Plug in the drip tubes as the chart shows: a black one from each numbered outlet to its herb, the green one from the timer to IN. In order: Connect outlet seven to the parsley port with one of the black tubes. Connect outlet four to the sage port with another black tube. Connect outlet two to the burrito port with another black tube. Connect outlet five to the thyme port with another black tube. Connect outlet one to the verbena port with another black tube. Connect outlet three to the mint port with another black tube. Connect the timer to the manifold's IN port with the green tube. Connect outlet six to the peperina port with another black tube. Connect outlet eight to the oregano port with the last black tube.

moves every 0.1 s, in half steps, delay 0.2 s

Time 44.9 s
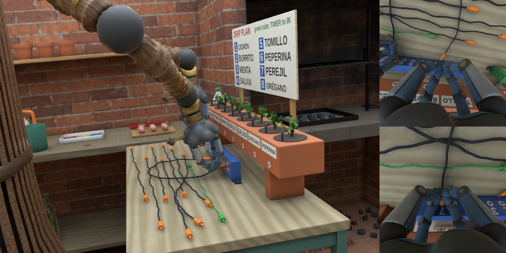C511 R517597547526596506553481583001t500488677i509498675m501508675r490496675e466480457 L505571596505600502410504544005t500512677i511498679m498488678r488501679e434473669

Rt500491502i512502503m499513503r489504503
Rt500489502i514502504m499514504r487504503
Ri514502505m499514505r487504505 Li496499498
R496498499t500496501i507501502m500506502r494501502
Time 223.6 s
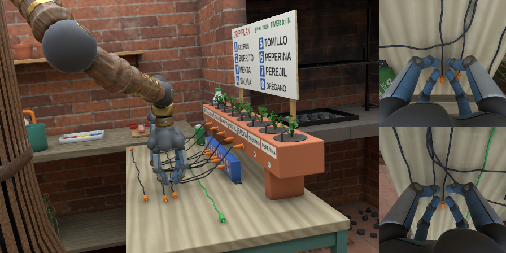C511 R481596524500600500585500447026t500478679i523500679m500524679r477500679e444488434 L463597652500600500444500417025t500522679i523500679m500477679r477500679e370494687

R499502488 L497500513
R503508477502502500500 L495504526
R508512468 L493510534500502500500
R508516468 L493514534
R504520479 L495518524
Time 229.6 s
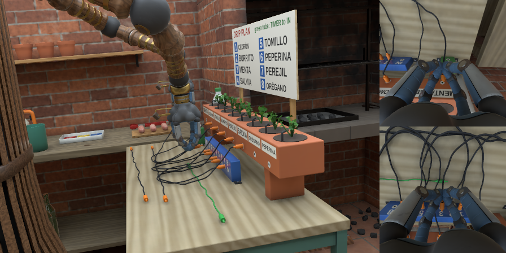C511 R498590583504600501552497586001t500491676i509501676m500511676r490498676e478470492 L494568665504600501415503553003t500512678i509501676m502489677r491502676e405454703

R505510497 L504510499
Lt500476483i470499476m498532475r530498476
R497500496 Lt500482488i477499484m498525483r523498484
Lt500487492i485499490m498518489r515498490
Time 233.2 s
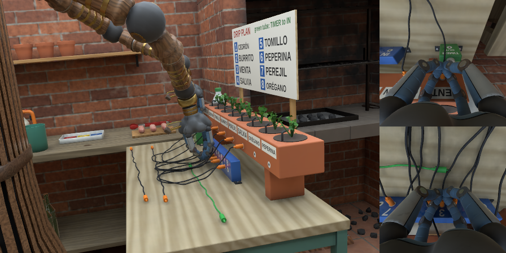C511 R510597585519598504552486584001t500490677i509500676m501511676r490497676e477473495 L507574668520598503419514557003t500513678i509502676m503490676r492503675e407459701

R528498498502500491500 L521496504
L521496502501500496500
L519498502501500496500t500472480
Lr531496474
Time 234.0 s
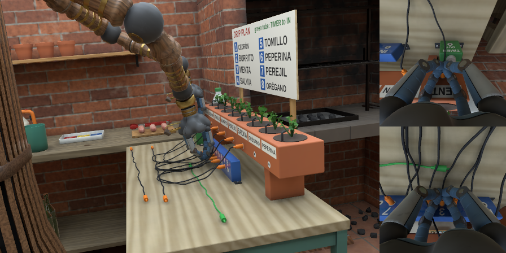C511 R510597585523597505552483584001t500489677i509498676m502509675r490496676e476473495 L508575668523597504419517557003t500514679i509504676m504491676r492504675e406460700

R500498492t500516490i478502485m498479486r522504485 L498496498t500487492i487496492m496513492r511496493
R500498492t500510493i486501490m498487490r514503490 L498496498t500492495i493496495m496507495r506496496
R501498494t500498499i501501498m499501498r500503498 L498496498t500501498i504497500m497496500r495496501
Rt500489501i512501502m499511502r489503502e503494505 Lt500508500i512497502m497488502r487496503
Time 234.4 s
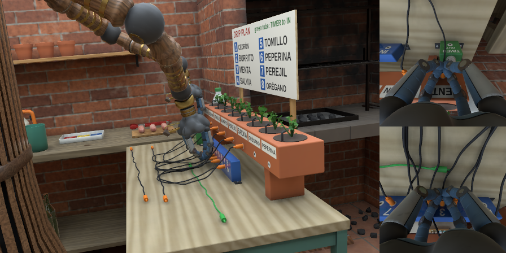C511 R510597585523597505552483584002t500489677i510499676m501510676r490497676e476474493 L507575668524597504419517557004t500514679i509503676m503490677r491504676e404460701

Rt500488502i514501503m498513503r487503503 Lt500508500i513497503m496487502r486496503
Ri513501504m497513504r487503504 Lt500506501i512497503m497488503r487497503
R497496497t500497501i510501503r491502503 Li505499501m498492502r490498502
R493486495i503501501m498505502r494501502 L493486497r492498502e505490503
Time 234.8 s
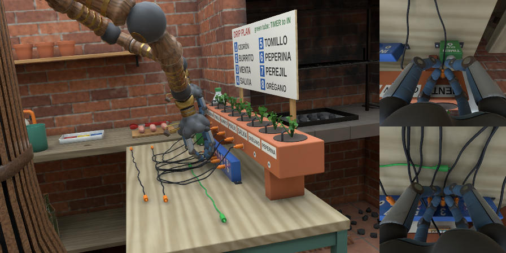C511 R510597584524597505552483584025t500477678i522500678m501522678r478500678e477473493 L507574668525597504420518557024t500522679i522500679m500478678r479501678e403460702

R491474496i499500500m499501501 L489474496i499500500
R485454495499500504500i497500499m500498500 L474466493499500504500m500501500
R478436494496502511500m501497499r500501500 L455462489498500511500m501503500r503500500
R474420491496502519500r503500499e524458489 L434466485498500519500r505501499
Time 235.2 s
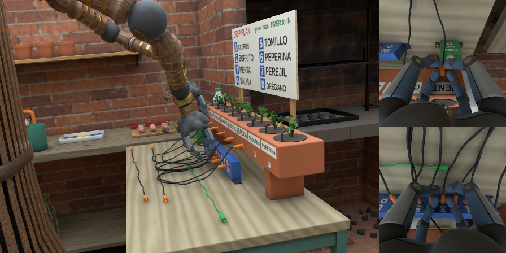C511 R508592584523597505552483584029t500477679i524500679m499526680r473501680e478471490 L504570667524597504419518556029t500523679i523500679m499474679r472499680e401457704

R470420486495506526500i499500500r504499499e522456487 L419476482495498524500e495474513
R474442473496520521500m500499500e510478478 L426486479494486522500e493488508
R471470459499532513500e497500466 L440496478495474515500e492506502
R469490449500542508500e491514457 L452506477498464509500r501500500
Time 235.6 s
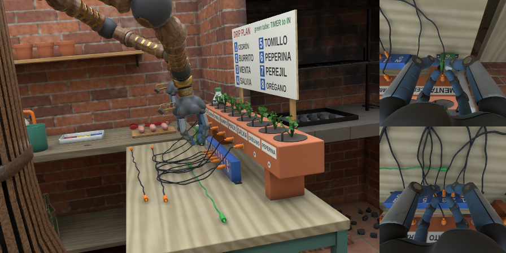C511 R502576580509600501560493580027t500477679i523500679m500523679r476500679e482463485 L489565664511599502415508552026t500523679i523500679m500477679r476500679e397452708

R470498445499546504500e486518454 L461510480499458506500
R472500443499546504500e482522453 L465512479499454504500
R472500445500544502500e477522450 L466510483498454502500
R470502445500544502500e475522450 L465512481498456502500
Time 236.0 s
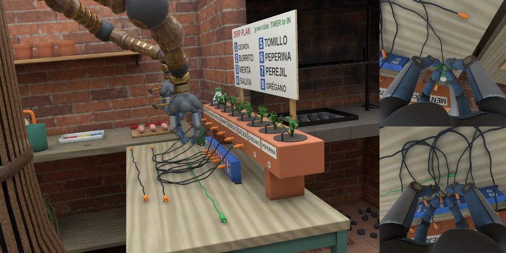C511 R496575569505600499583496556026t500477679i523500679m500523679r477500679e479466473 L480567660505600503403504524026t500523679i523500679m500477679r477500679e392457708

R472500443500546502500e475522448 L468512482498456502500
R474500442500546502500e470524447 L470510482498456502500
R475500442500544502500e468522447 L470510482498454502500
R474502442501544504500e465522448 L468510484498454502500
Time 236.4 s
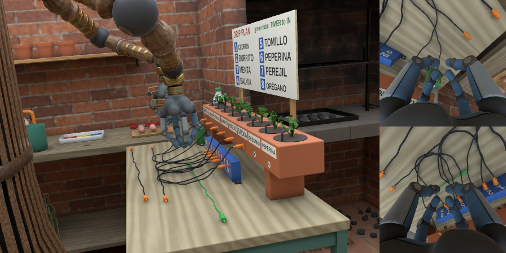C511 R490575557504600499597497524026t500477679i523500679m500523679r477500679e473471460 L473570656503600502401503489026t500523679i523500679m500477679r477500679e386465706

R474502444500546502500e461524449 L468512482498456500500
R475500442500546502500e458524447 L470510484500456500500
R475500442500544502500e456522446 L468510486500456500500
R475500440500544502500e452520447 L468510484498456500500
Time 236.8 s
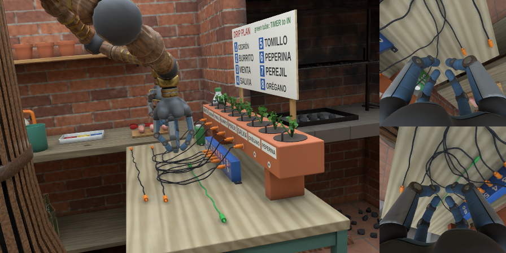C511 R485576545502600499599498489026t500477679i523500679m500523679r477500679e464476447 L466572653501600502410502456026t500523679i523500679m500477679r477500679e379473703

R475500440500546502500e448520448 L468512486498454500500
R475504442502544500500e447520450 L469514488498456500500
R477508441500540500500 L468518486498460500500
R479528447500530502500 L466536485498472500500
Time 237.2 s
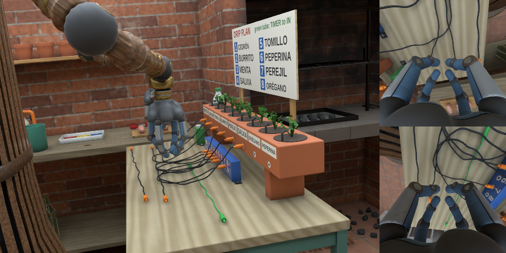C511 R479576532501600500590499456026t500477679i523500679m500523679r477500679e452481434 L459575651501600501431501428026t500523679i523500679m500477679r477500679e369482699

R480554455500518502500 L465558487500484500500
R484570463 L467572489
R486574470e479514498 L469574490500498500500
R490558482e488510502 L480556494
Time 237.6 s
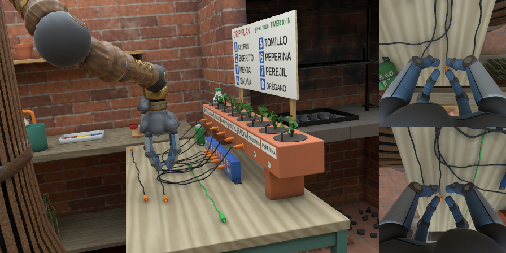C511 R475587522500600500581500442026t500477679i523500679m500523679r477500679e441486428 L452587648500600500442500418026t500523679i523500679m500477679r477500679e362489693

R494536491e495510505 L491536496
R497516496e499506504 L496516499
R498504498
L498498500
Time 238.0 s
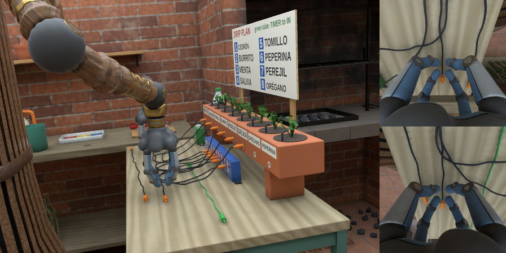C511 R474596519500600500582500442026t500477679i523500679m500523679r477500679e439488429 L450597647500600500443500418026t500523679i523500679m500477679r477500679e361492691

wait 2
L498498498
R498502492 L497500505
R500504482 L495502517
R502510471 L494506530
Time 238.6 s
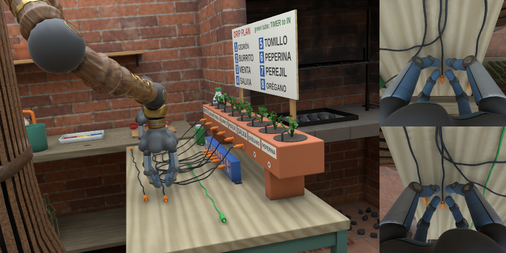C511 R474596519500600500582500442026t500477679i523500679m500523679r477500679e439487428 L450597647500600500443500418026t500523679i523500679m500477679r477500679e361492691

R503514465502500498500 L493512536500498502500
R502518471 L494518530
R501522485 L495520513e506500501
R499522496 L496520503
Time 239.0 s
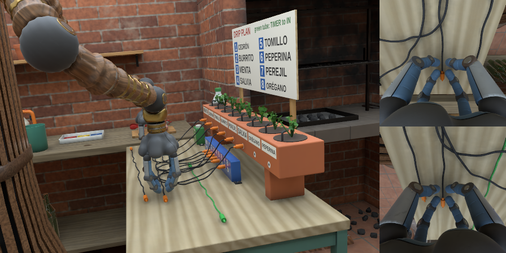C511 R475600512501600500582500442026t500477679i523500679m500523679r477500679e436487425 L449599654499600500443500418026t500523679i523500679m500477679r477500679e359491692

R500516498 L500516500
R498508500 L500510500
L498506498
Rt500504500i495500500m500495500r505500500 Lt500495500i495500500m500505500r505500500
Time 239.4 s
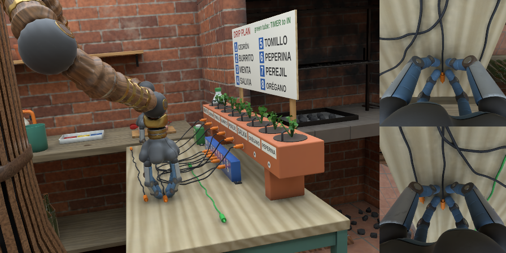C511 R475603512500600500582500442026t500477678i523500679m500523679r477500679e436488426 L449602655500600500443500418025t500523679i523500679m500478679r477500679e360491691

hold
Rt500504500i495500500m500495500 Lt500495500i495500500m500505500r505500500
Rt500504500i495500500m500495500r505500500 Lt500495500i495500500m500505500r505500500
Rt500504500i495500500m500496500 Lt500499500i499500500m500501500r501500500
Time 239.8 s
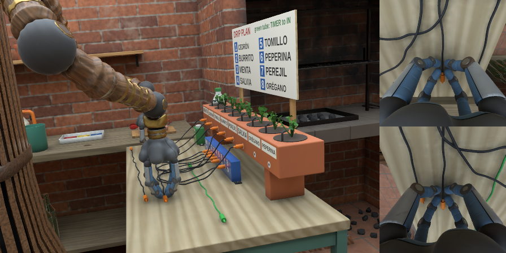C511 R475603512501600500582500442017t500481678i518500679m500518679r482500678e436488426 L449602655500600500443500418016t500518679i518500679m500482679r482500679e360491691

Rt500504500r504500500 Lt500496498i494500497m500506497r506500497
Rt500503499i495500498m500495498r504500498 Lt500492496i488500494m500512494r512500494
Rt500506497i490500495m500489495r510500495 Lt500490495i486500492m500515492r515500492
Rt500509495i486500492m500484492r515500492 Lr513500493
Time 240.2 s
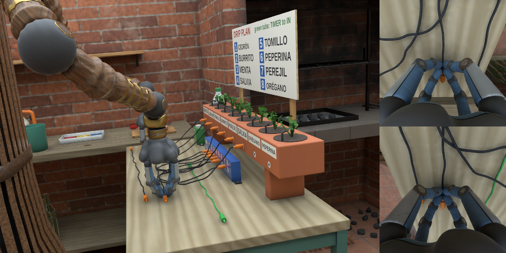C511 R475603512501600500582500442009t500486678i514500678m500515679r485500678e436488426 L449603655499600500443500418007t500513677i513500677m500486677r486500677e360491691

Rm500486492
Lm499512493
R498504500
hold
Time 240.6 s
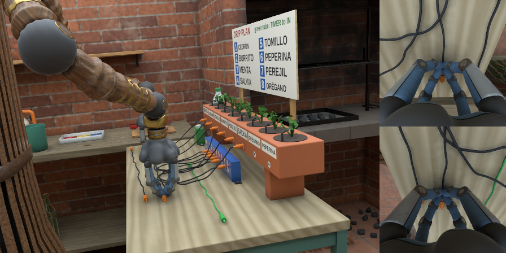C511 R475603512500600500582500442004t500488677i510500677m501511677r488498677e436488426 L449603655499600500443500418005t500513677i512500676m501487677r487500677e360491691

R498504500500500500500
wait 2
R498502500t500505497i491500494m499490494r510502494 L498500500t500495497i492500495m499510494r510500494
R498500500t500499499i499500498m499498497r502502497 L498498500t500501499i499500499m499502498r502500498
R498498500t500492501i509500501m499508501r493502501 Lt500508501i508500502m499493501r493500501
Rt500490502i512500502m499511502r490502502 Lt500510502i511500503m499490502r490500502
Rt500489503i513499503m499511503r489502503 Lt500509502i512500503m499489502r490499502
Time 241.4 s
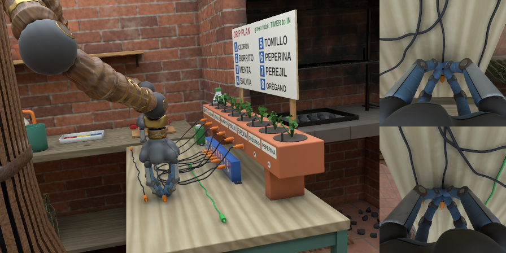C511 R475603512500600500582500442007t500486677i512501676m501513677r486498677e436488426 L449603655499600500443500418009t500515677i513500676m501486677r486501677e360491691

Ri507500502 L498496498t500507502i507500501m500494501r494499501
R498490498i502500501m500502500e510492500 L498488498t500505502i505500501m500497501
R498478498m500501500 L498476498t500501500i501500500r500500501
R500458500t500501500r500500499 L498470500t500498499m500501500r501500500
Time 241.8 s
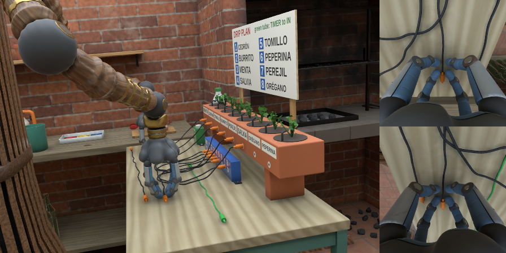C511 R475602512500600500582500442028t500476679i523500679m500523679r476500679e436487426 L448602655499600500443500418028t500525679i524500679m500477679r477500679e360491692

R500440498 L498472498i499500500m500501500
R498426498r501500500 L498482498
R498420498e514466481 Lt500499500i499500500
R500418498e519464482
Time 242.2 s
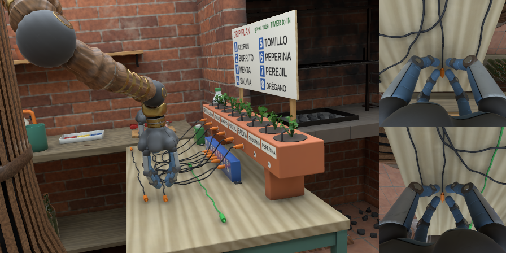C511 R475589512501600500582500442027t500477679i523500679m500523679r477500679e437483421 L448596655500600500443500418026t500523678i524500679m500477679r477500679e359489693

R503422495t500501500r501500500e517466482
R523442481
R543468462500498502500
R563492448500496502500
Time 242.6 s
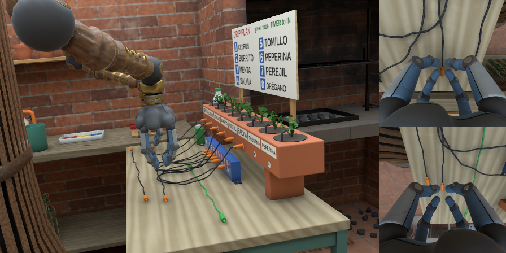C511 R478573510501600500582499442026t500477679i523500679m500523679r477500679e439475417 L448596655499600500443500418025t500523679i523500679m500477679r477500679e359489693

R575506439500496500500
R578512434500496500500e515474493
R576512435e518474496
R575514437500498500500
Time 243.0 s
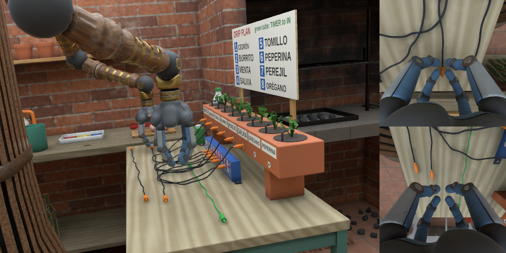C511 R493574497500600500584500445026t500478679i523500679m500523679r477500679e441469413 L449596655499600500443500418025t500523679i523500679m500477679r477500679e359489693

R569520440500498498500
R558538453500498498500
R542558465
R530570475e512526530
